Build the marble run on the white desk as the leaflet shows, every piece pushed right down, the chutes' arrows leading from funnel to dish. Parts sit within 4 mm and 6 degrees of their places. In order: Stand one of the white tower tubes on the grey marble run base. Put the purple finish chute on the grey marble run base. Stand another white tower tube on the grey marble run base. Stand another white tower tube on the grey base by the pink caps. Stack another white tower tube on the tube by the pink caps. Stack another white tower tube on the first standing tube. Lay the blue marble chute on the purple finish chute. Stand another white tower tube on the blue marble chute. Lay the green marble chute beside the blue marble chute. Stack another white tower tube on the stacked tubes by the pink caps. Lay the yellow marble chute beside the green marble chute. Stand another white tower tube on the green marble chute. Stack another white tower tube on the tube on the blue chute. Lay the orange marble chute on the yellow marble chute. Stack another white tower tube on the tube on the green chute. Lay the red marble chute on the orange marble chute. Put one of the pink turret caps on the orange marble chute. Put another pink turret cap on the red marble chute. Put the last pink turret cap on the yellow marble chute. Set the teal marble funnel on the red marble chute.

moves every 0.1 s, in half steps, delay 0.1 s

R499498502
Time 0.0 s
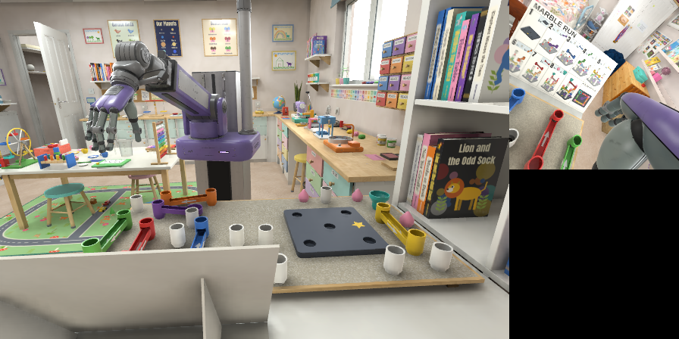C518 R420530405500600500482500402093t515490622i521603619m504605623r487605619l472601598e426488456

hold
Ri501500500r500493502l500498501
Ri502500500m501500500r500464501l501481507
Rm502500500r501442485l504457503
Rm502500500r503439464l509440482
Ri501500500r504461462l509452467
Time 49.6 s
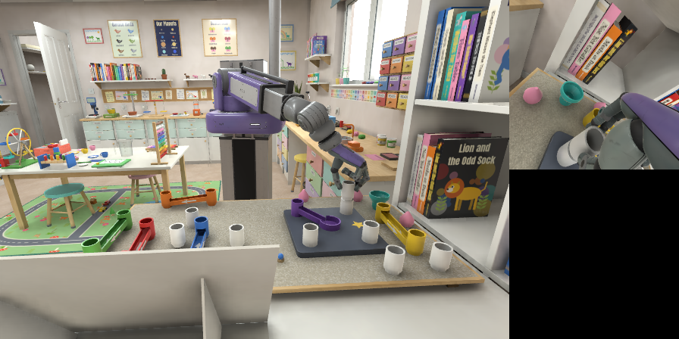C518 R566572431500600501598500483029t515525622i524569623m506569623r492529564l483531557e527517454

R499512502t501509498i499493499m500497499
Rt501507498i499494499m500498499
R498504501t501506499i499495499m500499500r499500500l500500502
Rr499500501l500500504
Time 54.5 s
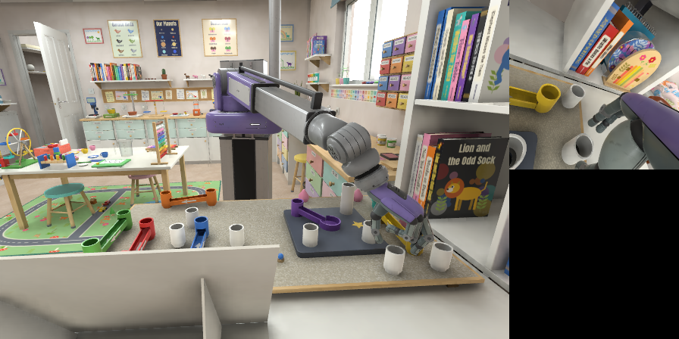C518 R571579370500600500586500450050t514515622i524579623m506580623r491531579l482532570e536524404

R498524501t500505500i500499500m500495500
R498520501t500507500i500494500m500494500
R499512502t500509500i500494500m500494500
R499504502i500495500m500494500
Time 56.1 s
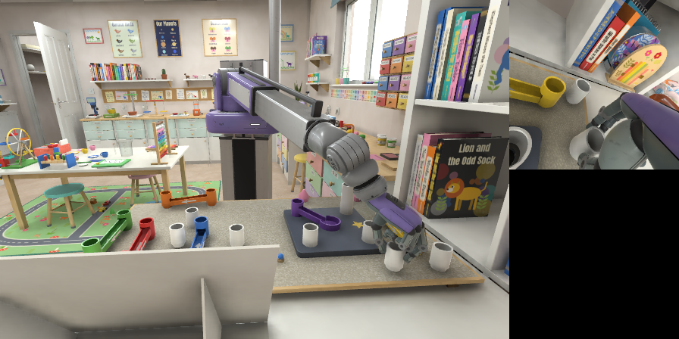C518 R571583370500600500586500450030t515525622i524570623m506569623r492529571l484531561e536528404

R495440546i499495499r500499496
R492440560t501510497r500500496l500500498
R491448572r500500496
R491456572t502512497i499494499m500494498
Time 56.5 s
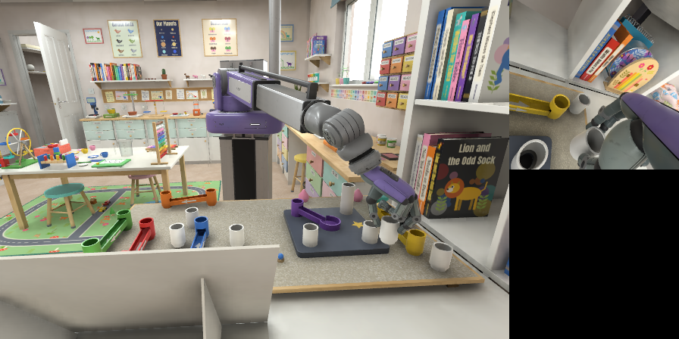C518 R570571379500600500586500450030t515525622i524569623m506570623r492528567l484531557e535517413

R491474564t502515496i499492499m500493498r500500497
R491492552t502517495m500492497
R495508530i499490498m500491497
R497516511t501514496i499492498m500493498
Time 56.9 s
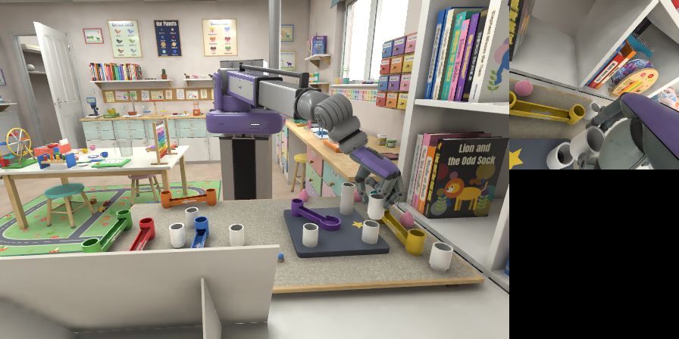C518 R569565393500600500586500449029t515525622i524569623m506569623r492528565l483531556e533512427

Rt501510498i499494499m500495499
R498502501
R499498502t501511497
hold
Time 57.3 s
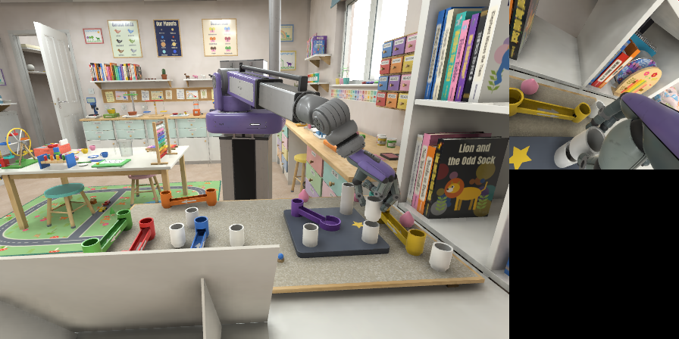C518 R569568394500600500586500450030t515525622i524569623m507569623r492528565l483531556e533514428

Rt501510497i499495499
R498504501498500501500t501509498
R498510501497500503500
R499512502
R499510502t501511497
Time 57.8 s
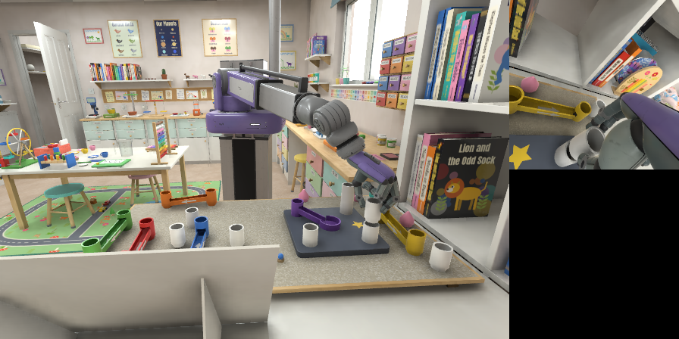C518 R568569394499600499586501450030t515524622i524569623m507569623r492528565l483531556e533515428

R499510502
R499510502
R498512501
R498510501
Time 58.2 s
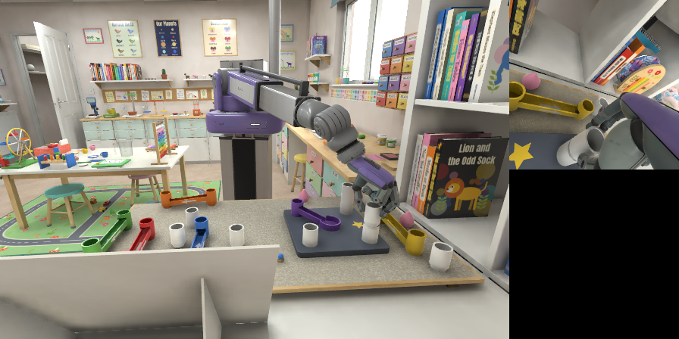C518 R569572394498600499586501450030t515525622i524569623m507569623r492528565l483531556e533517428

hold
R499502502t502512497i499494499m499494498
hold
Rt502513497i499493499m500493498
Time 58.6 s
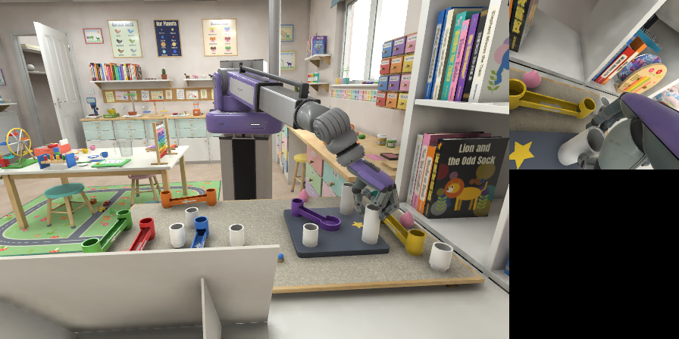C518 R569573394499600499586501450030t515525622i524569623m506569623r492528565l483531556e533519428

R498500501t501511497i499494499m500495498
R498498501t500504500i500498500m500498500r500500499
R498496501t500499500i500501500m500501500r500500501l500500501
Rr499500500l500500499
Rt500499500i500501500m500501500r500500499l500500499
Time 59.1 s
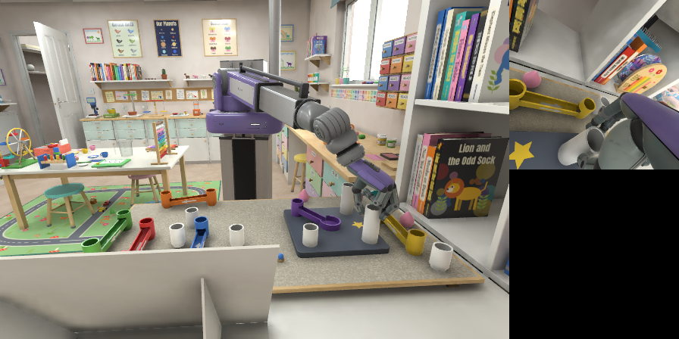C518 R569573394498600499586501450033t515523622i524571623m506570623r492528565l483531556e533519428

Ri500501500m500501500r500500499l501500500
Rt500497500i500503500m500503500l500500501
Rt500496500i500504500m500504500
Ri500504500m500504500r500500501l500500502
Rt500499500m500503500r500500503l500499505
Rr499502507l500500506
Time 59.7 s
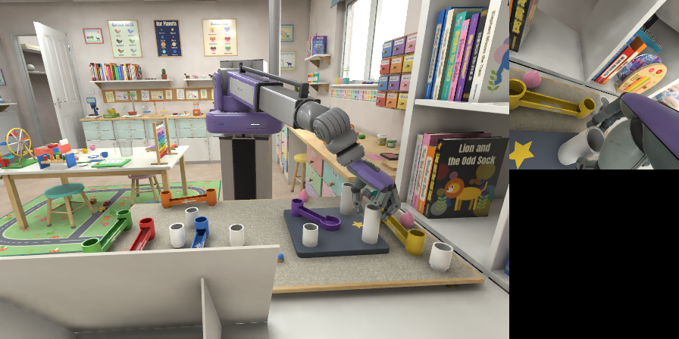C518 R569573394498600499586501450041t515519622i524575623m506575623r492528566l483531557e533519428

R499486502t500498500i499502500m500502500r499502507l499501510
R499468502t500496500i499504500m500504500r500501505l499502507
R489450501500498500500t500496500r500501503l500501503
R475436499500496500500r500501503l500501502
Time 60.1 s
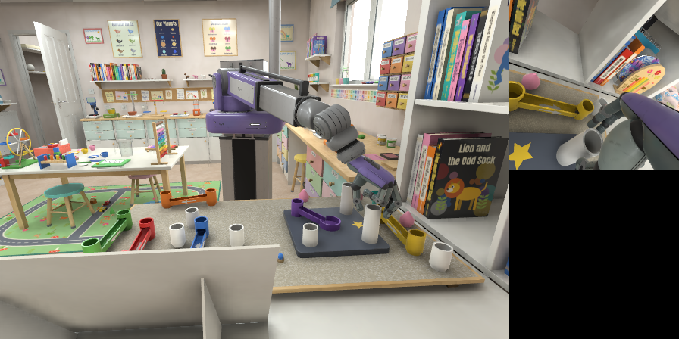C518 R569570394498600499586501450045t515518622i524577623m506578623r491530573l482531565e533516428

R449450497500492500500t500502500m500499500r500501504l500501505
R416480496500488500500t501511499i500496500m500494499r500501502l500500504
R395510496501484498500t500502500i500499500m500498500r500501502l500500503
R389520496501482498500t500502500i500497500m500497500
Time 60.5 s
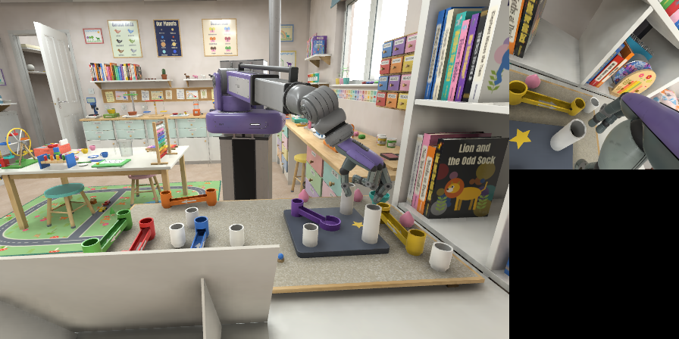C518 R558561393498600499589501455044t515519622i523579623m506578623r492531577l482532569e524508427

R389518494500482500500t500505499i500496499m500496499r500500499
R387508493502482501500t501516496i499491499m500491498r500499496l501500497
R385502493502482501500t500499500i500499500m501500500r500499500l500500501
R387500493502482501500m500503501r500500501
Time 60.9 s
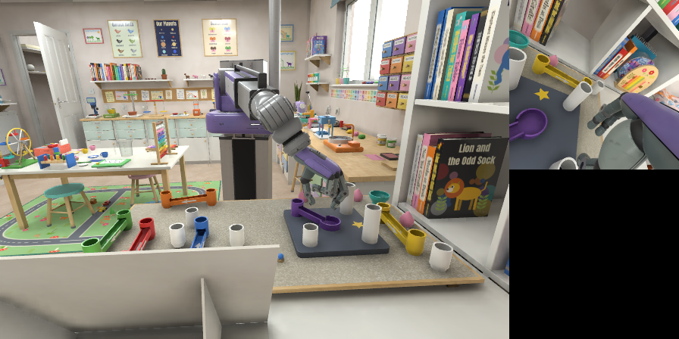C518 R531565392500600499595500469026t516530620i523572622m506570622r492531576l482532568e497512421

R389506496501482502500l500501502
R389512494499484502500
R387516493500484500500
R389514494502482501500
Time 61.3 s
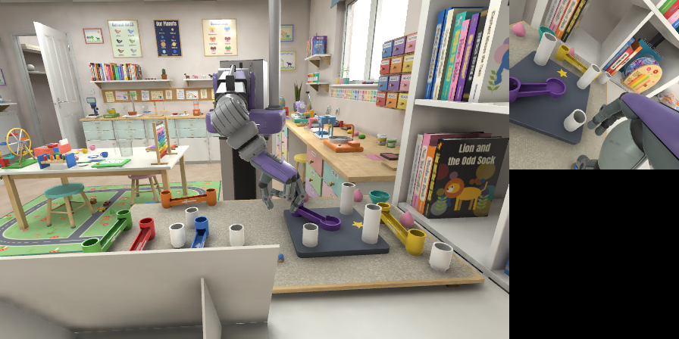C518 R507567390500600499598500481039t515521622i523575623m506575623r492531578l482532570e476514417

R389510494501482502500
R387504493501482502500
R389502496502482501500
R387504495502482501500
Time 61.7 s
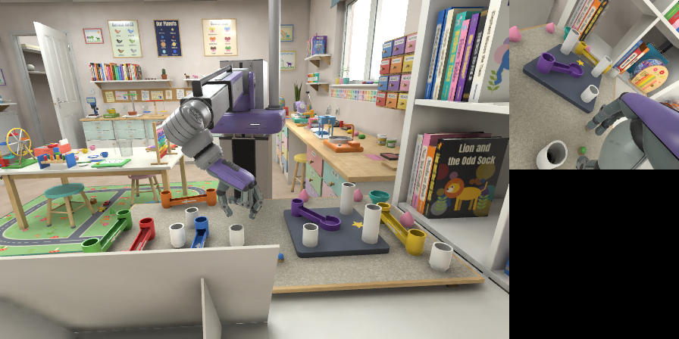C518 R487569389500600499600500493039t515521622i523575623m506575623r492531578l482533570e461516412

R399512495501484502500
R422526496499488502500
R452534498500492500500
R479534500
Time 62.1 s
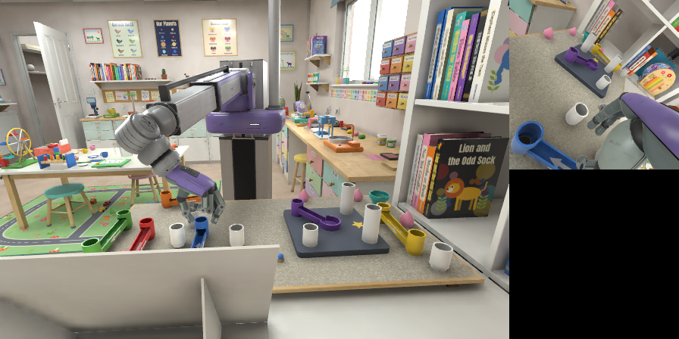C518 R466573388500600499600500504039t515521622i523575623m506575623r492531578l482533570e443519407

R494524500
R499508502
R499500502499500502500
hold
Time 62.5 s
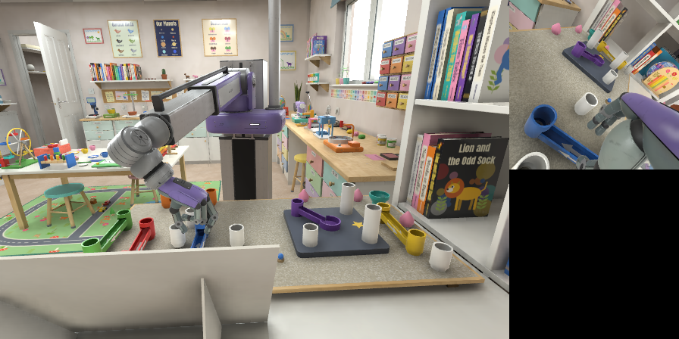C518 R463578387500600500600500506039t515521622i523575623m506575623r492531578l482533570e441524406

hold
hold
R501516502
R501534502t500502500i500499500m500498500
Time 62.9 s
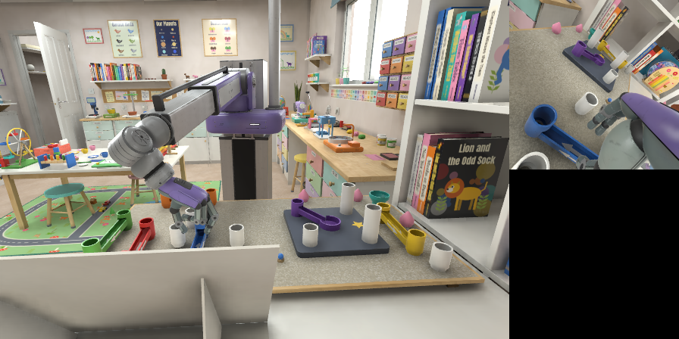C518 R463579387500600500600500506039t515521622i523575623m506575623r492531578l482533570e441524406

R499544502t500501500m500499500
R499542502t500508499i500496500m500496499r500499498l501500499
R499528502t500501500i500499500m500499500r500500499l500500501
R499516502t500503500i500496500m500496500
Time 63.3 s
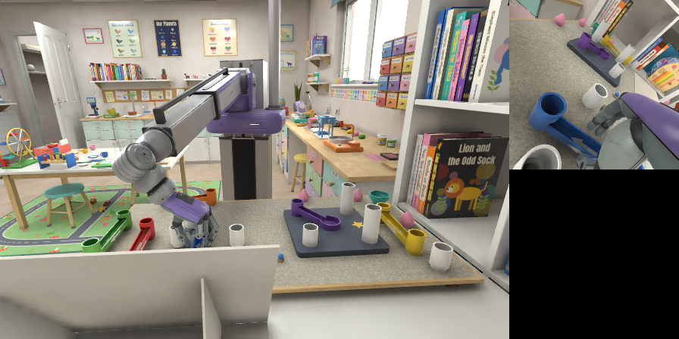C518 R463588387500600500600500506032t515525621i523572623m506572622r492531578l482533570e441531406

Rt500502501i500495500m500493501l500500501
Rm500496500
Rt500503500i500495500m500495500
Rt499505500i500495500m500496500
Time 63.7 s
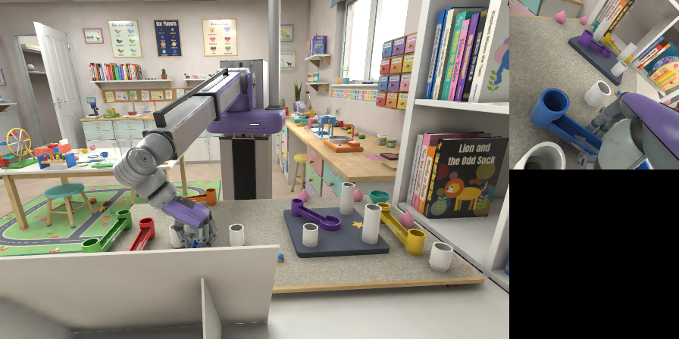C518 R463589387500600500600500506025t516527622i523567623m506567623r492531578l482532570e441533406

hold
Rt500507498i500497499m500497498
Rt502518493i499491498m500492496r500499496l501499497
Rt503524490i498488497m500488495l502499496
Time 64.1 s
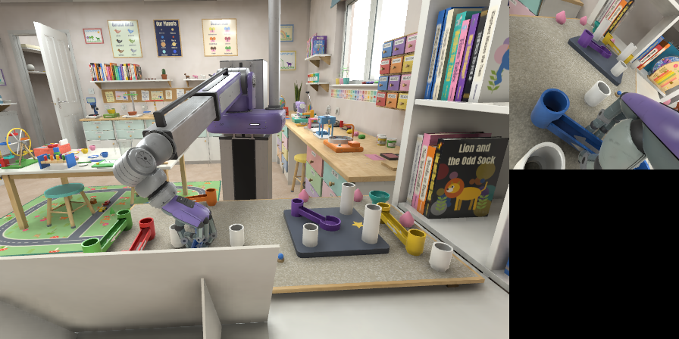C518 R463589387500600500600500506021t515528622i524565623m506565623r492531578l482532570e441533406

Rt502521491r500499496
Rt502521492i498487497m499487495r500499496l502500496
R499488502r500499496l502499496
R499472502m499488495r500499496
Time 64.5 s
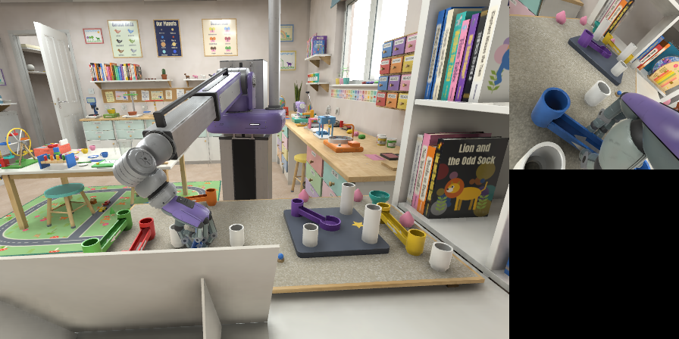C518 R463589387500600500600500506020t515530622i523564623m506564623r492530573l483531564e441533406

R503452505t502520493i499489497m499489496r500499496l501499496
R510432507t502519493r500499496
R530422513i499490497m500490496r500499496l500500497
R551424519t502518494i499490498r500499496l500500498
